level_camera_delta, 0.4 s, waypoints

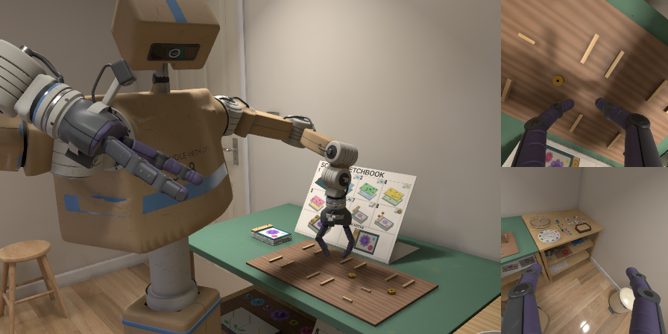R -80 116 487, 85 53 -6, 2 -13 -99, 126, tips 0 -74 146, 0 74 147. L 241 529 1241, 0 100 0, -95 0 32, 32, tips 0 25 146, 0 -24 147. Base. Camera 597, -1 20 98, 100 3 0

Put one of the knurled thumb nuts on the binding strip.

R500501498500500500500 L500500499500500500501t500500500i500500500 B551477499
